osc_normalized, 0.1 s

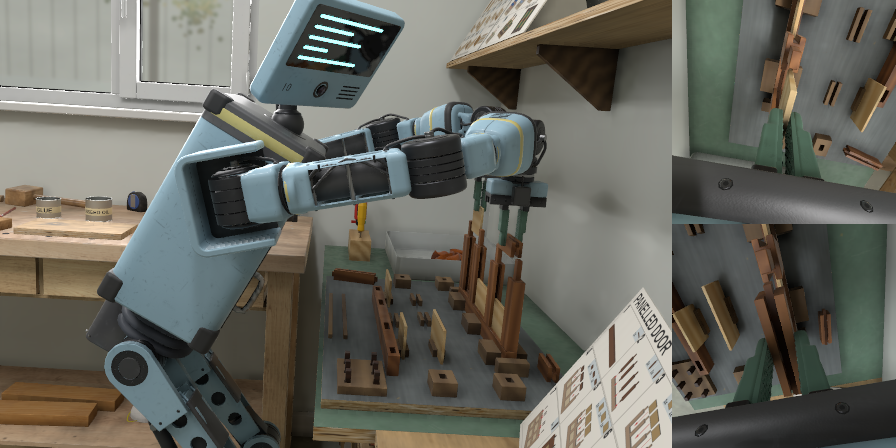R 591 -86 262, 0 0 -100, 100 1 0, 21. L 589 192 287, -1 0 -100, -100 -1 1, 5. Base. Camera 226 -1318 504, 1 98 -18, 100 0 6

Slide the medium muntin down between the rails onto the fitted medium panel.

[0.000, 0.000, 0.000, 0.000, 0.000, 0.000, 1.00, 0.000, -0.003, -0.045, 0.000, 0.000, 0.000, 0.99, 0.000, 0.000, 0.000]
